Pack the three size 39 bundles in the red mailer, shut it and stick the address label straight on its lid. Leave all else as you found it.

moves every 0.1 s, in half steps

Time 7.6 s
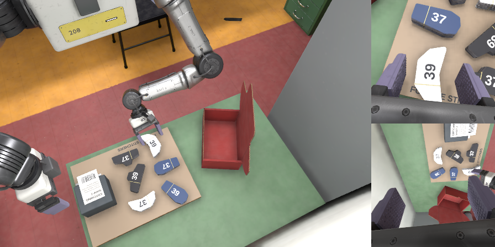C562 R427653291508600498451505587094e349624320 L468753367538569439415500447074e524707428

L508520491500494500500
L508524491
L504526493
L502532497
L500538500
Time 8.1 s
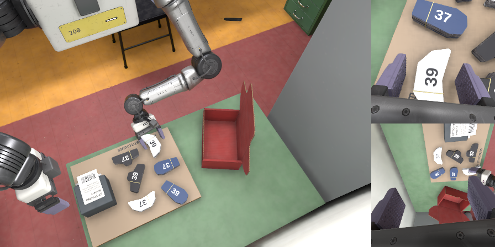C562 R427653291508600498451505587094e349624320 L470760365540569440417500445074e522709428

L500536500
L500530500
L500516500
hold
hold
L502500501500498500460
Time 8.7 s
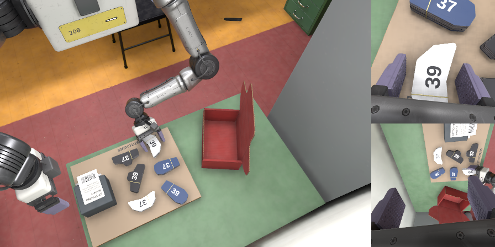C562 R427653291508600498451505587094e349624320 L469766365540569440417500445074e520710429

L502500501500498500460
L500500500500500500460
hold
L500498500500500500460
L500500500500500500460
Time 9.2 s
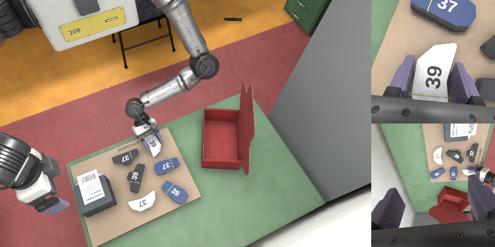C562 R427653291508600498451505587094e349624320 L469766365540569440417500444048e520710429

L500500500500500500468
hold
hold
hold
hold
